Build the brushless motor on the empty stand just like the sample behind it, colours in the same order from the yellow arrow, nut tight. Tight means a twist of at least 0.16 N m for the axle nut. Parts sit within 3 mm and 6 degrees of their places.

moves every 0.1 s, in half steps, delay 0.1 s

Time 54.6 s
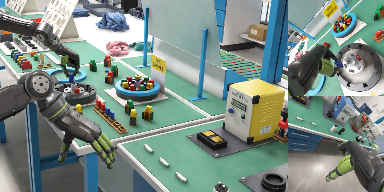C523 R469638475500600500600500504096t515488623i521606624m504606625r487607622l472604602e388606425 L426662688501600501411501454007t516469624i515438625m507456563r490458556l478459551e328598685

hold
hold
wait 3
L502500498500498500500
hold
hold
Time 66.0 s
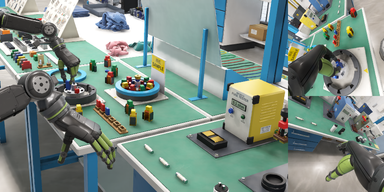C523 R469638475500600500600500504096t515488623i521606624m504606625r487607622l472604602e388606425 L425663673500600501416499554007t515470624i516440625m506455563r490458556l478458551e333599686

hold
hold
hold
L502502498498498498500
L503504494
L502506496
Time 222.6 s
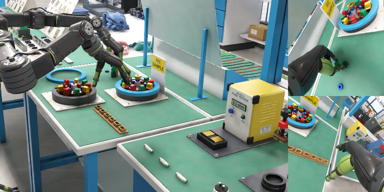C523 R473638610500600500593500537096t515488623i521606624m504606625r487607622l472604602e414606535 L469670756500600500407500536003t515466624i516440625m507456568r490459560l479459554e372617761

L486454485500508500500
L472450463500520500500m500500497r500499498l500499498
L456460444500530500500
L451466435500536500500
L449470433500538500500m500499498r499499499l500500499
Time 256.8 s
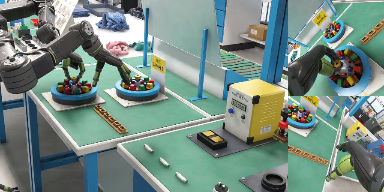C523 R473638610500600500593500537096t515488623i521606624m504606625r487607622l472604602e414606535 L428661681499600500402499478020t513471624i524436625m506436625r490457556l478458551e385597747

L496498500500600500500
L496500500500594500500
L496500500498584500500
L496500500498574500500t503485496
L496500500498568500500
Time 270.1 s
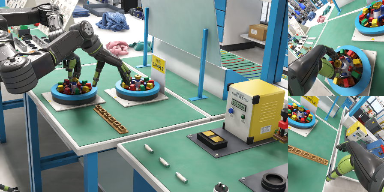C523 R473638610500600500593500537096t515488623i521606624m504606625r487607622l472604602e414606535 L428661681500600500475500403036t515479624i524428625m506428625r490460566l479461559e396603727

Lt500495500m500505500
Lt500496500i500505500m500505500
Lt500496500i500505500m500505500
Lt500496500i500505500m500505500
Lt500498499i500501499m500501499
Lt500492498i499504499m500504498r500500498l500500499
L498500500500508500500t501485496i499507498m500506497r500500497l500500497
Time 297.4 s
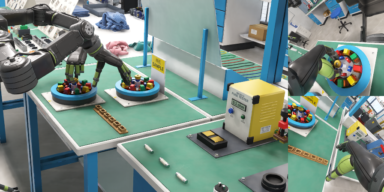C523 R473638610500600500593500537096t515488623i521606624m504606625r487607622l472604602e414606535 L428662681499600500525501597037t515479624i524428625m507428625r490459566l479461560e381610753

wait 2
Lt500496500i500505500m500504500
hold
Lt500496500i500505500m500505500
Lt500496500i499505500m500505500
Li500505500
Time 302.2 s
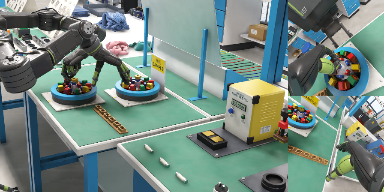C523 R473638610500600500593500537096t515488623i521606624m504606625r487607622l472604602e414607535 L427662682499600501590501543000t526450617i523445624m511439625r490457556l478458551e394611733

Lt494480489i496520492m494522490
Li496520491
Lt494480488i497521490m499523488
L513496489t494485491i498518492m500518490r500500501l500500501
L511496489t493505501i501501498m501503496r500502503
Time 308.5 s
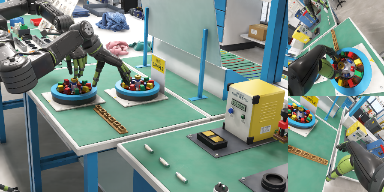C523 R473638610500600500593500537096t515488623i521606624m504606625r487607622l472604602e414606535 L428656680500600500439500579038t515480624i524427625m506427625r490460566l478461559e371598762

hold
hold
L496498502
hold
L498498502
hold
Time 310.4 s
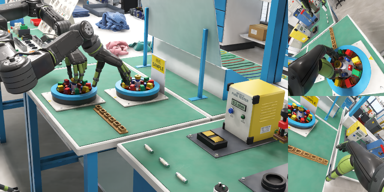C523 R473638610500600500593500537096t515488623i521606624m504606625r487607622l472604602e414606535 L428662680499600500439499579038t515480624i524427625m506427625r490460566l478461559e371601762

Li500506500
Lt500495500i500506500m500505500
L496498500500504500500t500496500i500506500m500505500
L496498500500512500500t501500500i500506500m500505500
L498498500500524500500t500501500i500501500m500505500
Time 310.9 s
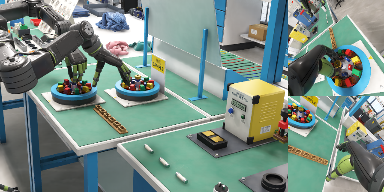C523 R473638610500600500593500537096t515488623i521606624m504606625r487607622l472604602e414606535 L428662680499600501441499581023t515473625i524435626m506435625r490460566l478461559e371602762

L498498500500534500500t501491498i499505499m500503499
L496498502500540500500t502474492i498512496m500509496r500500498l501500498
L496498502500540500500t504461483i497519492m499515492r500500497
L496498500498526500500t504460481i496522491m499517491l501500497
Lt502460481i496523491m499518491r500500497
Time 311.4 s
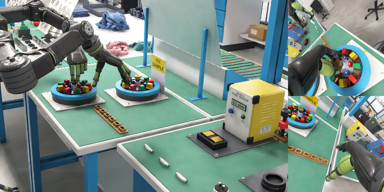C523 R473638610500600500593500537096t515488623i521606624m504606625r487607622l472604602e414606535 L428662681499600500469499595018t518470624i525436626m505437625r490460564l479461557e373607761

Li496523491r500500497l501500498
Lt501461481l500500498
L498498498502502500500r500500497l500500498
L498498500502508500500
L500496500500514500500r500499497l500499498
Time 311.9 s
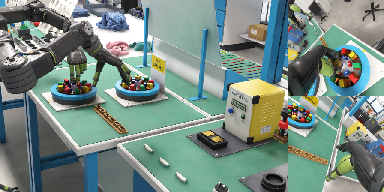C523 R473638610500600500593500537096t515488623i521606624m504606625r487607622l472604602e414606535 L428662681499600501471499596017t517470624i526438625m503438624r490460560l479460554e373608761

L500496500498516500500e506502495
L498498500500514498500
L498498498500510498500t499461481r500499498l500499498
hold
hold
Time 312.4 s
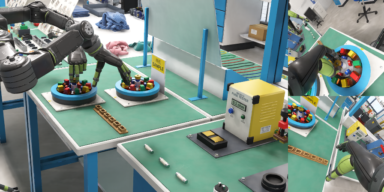C523 R473638610500600500593500537096t515488623i521606624m504606625r487607622l472604602e414606535 L428662681500600500481500598017t519470624i525437626m503439624r490459557l478459552e375608759

L498498500500508500500t497461480m502516492r499498499
L498498500500516500500
L498498498500518500500
L496498498500516500500t496461480
hold
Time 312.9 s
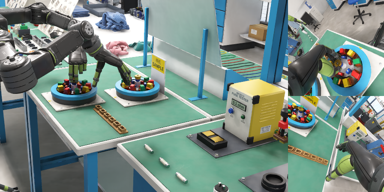C523 R474638610500600500593500537096t515488623i521606624m504606625r487607622l472604602e414606535 L429662681499600500491500600017t516470624i526437626m505439624r490457556l478459551e376610758

hold
hold
L494496499500510500500t500461481i494524490m501515493
L494496499500516500500
L494498499500516500500
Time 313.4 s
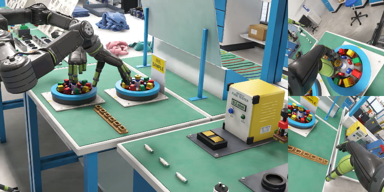C523 R473638610500600500593500537096t515488623i521606624m504606625r487607622l472604602e414606535 L428662681500600500497500600018t514470624i524436626m506438625r490457556l478459551e376610758

L494498499500514500500
hold
hold
L498498500
hold
L496498500500504500500
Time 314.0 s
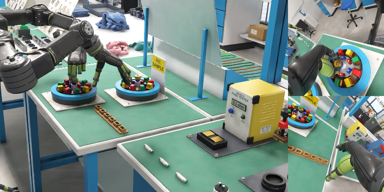C523 R473638610500600500593500537096t515488623i521606624m504606625r487607622l472604602e414606535 L428662680499600500503500600019t514471624i522436626m508437625r490457556l478459551e378611756

L496498500500512500500
L498498500500520500500
L498498500500522500500
L496498500500520500500
L494498501502518500500
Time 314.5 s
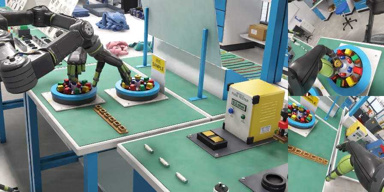C523 R473638610500600500593500537096t515488623i521606624m504606625r487607622l472604602e414606535 L429662680500600500516500599015t506468623i522436626m508438625r490457556l478459551e379612754

L492498505502516502500t517470485i498521491m497515492
Lt513485493i498519492m497515493
L497498514500502500500
Li500519492m500517492
Lt513485492i502520491m501519490
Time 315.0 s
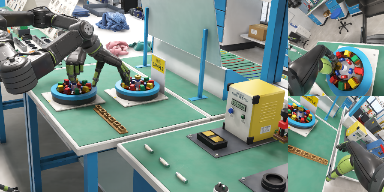C523 R473638610500600500593500537096t515488623i521606624m504606625r487607622l472604602e414606535 L427661679499600499526501597000t506444615i517443624m504440625r490457556l478459551e381613752

Lt512487493i500520491
L503502514t509498500i494507497m498512494r500501502l500501501
Lt504521508i496492501m505499498r500502506l501502505
Lt500538512i499480502m504482502r501503507l501503506
Lt501537510i499482501m502481501r500502507l501501507
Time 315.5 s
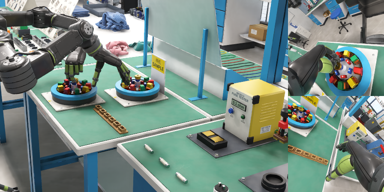C523 R473638610500600501593500537096t515488623i521606624m504606625r487607622l472604602e414606535 L427661679499600499526501597000t515443614i525443624m504441624r490459559l478460554e381613752

Lt500543509i500484501m502485501
Lt499543507m501494500
Lt498541505m501499500r500500502l500500501
Lt498538503
Lt499506500i499500500
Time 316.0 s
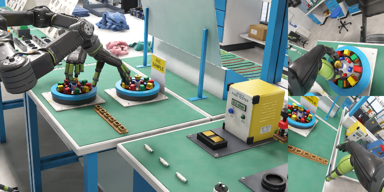C523 R473638610500600500593500537096t515488623i521606624m504606625r487607622l472604602e414606535 L428661680499600500525500597053t516492624i524425625m506424625r490460565l479461559e381613752

Lt499488500
Lt500482501
hold
hold
hold
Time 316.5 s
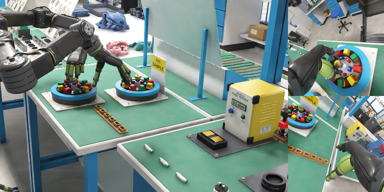C523 R473638610500600500593500537096t515488623i521606624m504606625r487607622l472604602e414606535 L428662680499600500525500597044t515483625i523425625m506424625r490460566l479461559e381613752

hold
hold
L496492500
L496488500
L498484500e504486498
L498484500
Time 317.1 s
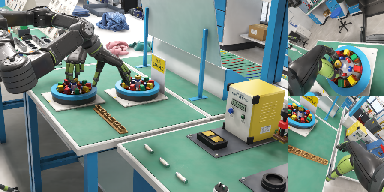C523 R473638610500600500593500537096t515488623i521606624m504606625r487607622l472604602e414606535 L428660680499600500525500597043t515482625i523425625m506424625r490460566l479461559e381613752

L498490500500494500500
L498498500500490500500
L498506502500488500500
L496510502500488500500
L496512500500490500500
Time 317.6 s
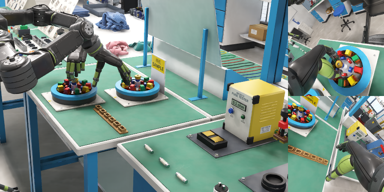C523 R473638610500600500593500537096t515488623i521606624m504606625r487607622l472604602e414606535 L428660680499600500518500598043t515482625i523425625m506424625r490460566l479461559e380611753

L498508500500492498500
L498504500
hold
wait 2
Lt500496499i500504500m500504500
hold
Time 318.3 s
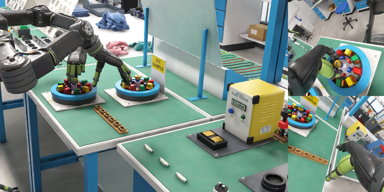C523 R473638610500600500593500537096t515488623i521606624m504606625r487607622l472604602e414606535 L428662680500600500513500599042t515482625i523425625m506424625r490460566l479461559e379612755

Lt500496500i500504500m500504500
Lt500497500i500504500m500504500
Lt500497500i500504500m500504500
Lt500496500i500504500m500504500
L496498500500506500500i500504500m500504500
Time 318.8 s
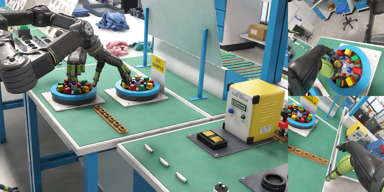C523 R473638610500600500593500537096t515488623i521606624m504606625r487607622l472604602e414606535 L428662680500600500513500599030t515476624i523432625m506431625r490460566l479461559e379612755

L496498498500516500500t500497500i500504500m500504500
L498498498500528500500t499496500i500504500m500504500
L498498500500536500500t499501500i500504500m500504500
L498498500500540500500i501500500m500504500e523498472
L498498500500542500500t500493498i500503499m500502499
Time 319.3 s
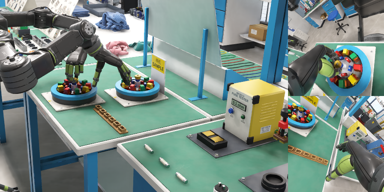C523 R473638610500600500593500537096t515488623i521606624m504606625r487607622l472604602e414606535 L428662680499600500535500594024t515475625i524436626m506436625r490460566l479461559e382613751

L498498502502542500500t502479494i499508497m500506497r500499498l500499498
L496500502502538500500t503468489i498515495m499513494r500500497l501500497
L496498500500534500500t503467487i497517494m499514493
L496498500500528500500t502469488i497517494m499515494r500500497l501499498
L494498501500518500500i497518494r500500497l501500498
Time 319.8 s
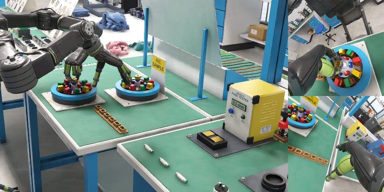C523 R473638610500600500593500537096t515488623i521606624m504606625r487607622l472604602e414606535 L429662680500600500565500576019t517471624i524436625m505438624r490460563l479461557e388613743

Lm500513494l500500498
Lt500469487r500500497l500500498
hold
Lt500466486i497518493r500499497l500499498
L496498502500506500500t500465485i496519492m500514493l500499498
L496498502500512500500r500499498
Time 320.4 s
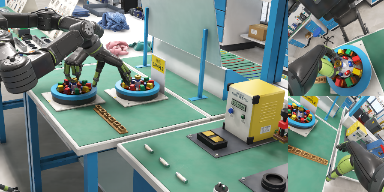C523 R473638610500600500593500537096t515488623i521606624m504606625r487607622l472604602e414606535 L429662680500600500569500572018t518471624i525437625m505439624r490460559l479460554e389613741

L496498500500522500500t499465484l500499498e514492479
L496498500500530500500r500499499
L496498500502534500500
L494498501502536500500t497466485i498521492r499499499
L494498503500534500500
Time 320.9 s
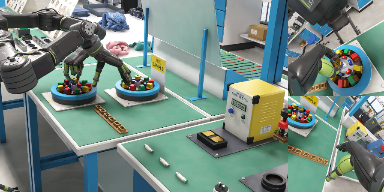C523 R473638610500600500593500537096t515488623i521606624m504606625r487607622l472604602e414606535 L429662680500600500583500556018t520471624i523436625m504441624r490458557l478459551e392612736

L494498505500530500500t493466485m502511495r499499499
L494498503500518500500
hold
Lt492466484i497519492m500514493
hold
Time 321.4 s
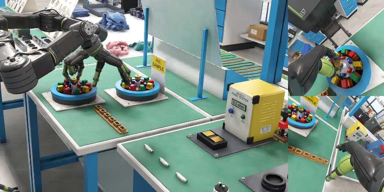C523 R473638610500600500593500537096t515488623i521606624m504606625r487607622l472604602e414606535 L429662680499600500592501539018t520471624i524437625m506439625r489457556l478458551e394612732

Lt497474491i498514495m500511495
L498496502t497491498i499505499m501504499
L498494502t500501500i499498500m501499500
L498490502t500503500i499496500m500497500
L498482504t499505500i500495500m500495500e502482498
L497466508t497509500i500490500m500489500r500500503l500501504e498466504
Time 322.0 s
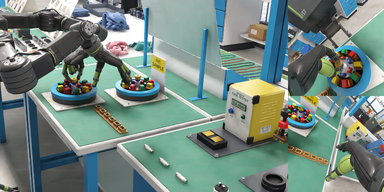C523 R473638610500600500593500537096t515488623i521606624m504606625r487607622l472604602e414606535 L429661680499600500592501539024t521474624i524434625m506436625r489457556l478458551e394612732

Re498500498 L491454515500494498500t496507500i500493500m500488499r500501504l500501503e494456517
L480454538500478498500t496504500m500493500r500502507l501502506e477462549
L468462563500464500500t497500500m500499500r500501504l500500503
L460470582500454500500r500499504l500500503
L457476593498450500500t499499500r500500502l500500502e421490598
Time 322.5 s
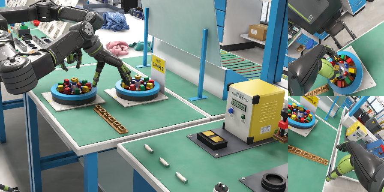C523 R473638610500600500593500537096t515488623i521606624m504606625r487607622l472604602e414606535 L424651691500600501583499555040t516481624i524426625m506426625r490459562l478460556e389603742

L457480595498448500500r500500502
L457480595500448500500
L455478593500448500500r500500501l501500501
L455478593500448500500r500501501
L457480595500448500500
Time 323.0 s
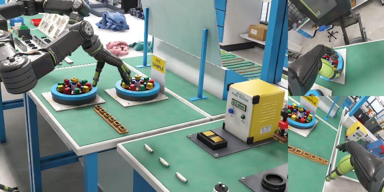C523 R473638610500600500593500537096t515488623i521606624m504606625r487607622l472604602e414607535 L414645716501600500548499588039t515480624i524426625m506426625r490459565l478460559e364602767

L457480595500448500500r500501501l500501501
L455478595498448500500
L455478595498446500500e400492524
L457480595500448500500e401488516
L457480595500448500500
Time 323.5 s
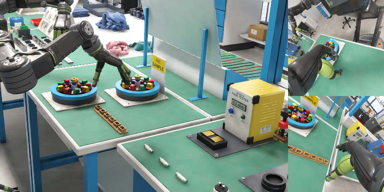C523 R473638610500600500593500537096t515488623i521606624m504606625r487607622l472604602e414607535 L403640742500600500500500600039t515480624i524426625m506426625r490460566l478461560e336601778

L457478593500448500500
L459480589500450502500
L467484572502460502500
L475488551502472500500
L486492525500486500500
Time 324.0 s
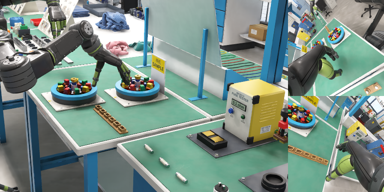C523 R473638610500600500593500537096t515488623i521606624m504606625r487607622l472604602e414606535 L394636764500600500458500591039t515480624i524426625m506426625r490460566l478461560e315601779

L497496508500496500500
hold
hold
hold
hold
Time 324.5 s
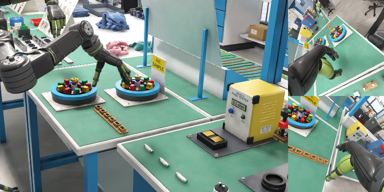C523 R473638610500600500593500537096t515488623i521606624m504606625r487607622l472604602e414606535 L393635766500600500455500589039t515480624i524426625m506426625r490460566l478461560e313602779

L498498498
hold
L500498498
hold
hold
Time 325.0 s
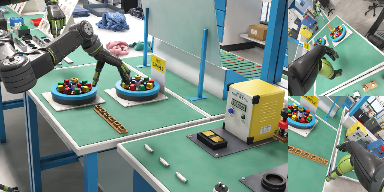C523 R473638610500600500593500537096t515488623i521606624m504606625r487607622l472604602e414606535 L393635766500600500455500589039t515480624i524426625m506426625r490460566l478461560e313602779

L498500498
done
